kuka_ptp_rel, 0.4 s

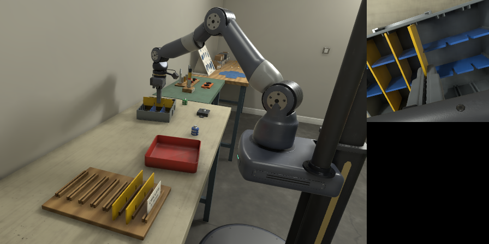R joints 25 56 57 0 68 -33, 587 -248 73, -1 0 -100, -13 99 0, 2. Torso joints 529. Base. Camera 231 855 421, 18 -91 -37, -97 -23 8

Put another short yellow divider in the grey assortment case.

PTP_REL {A1 -0.02, A2 0.74, A3 0.34, A4 0.00, A5 -1.08, A6 0.03}
GRIP(0.1)
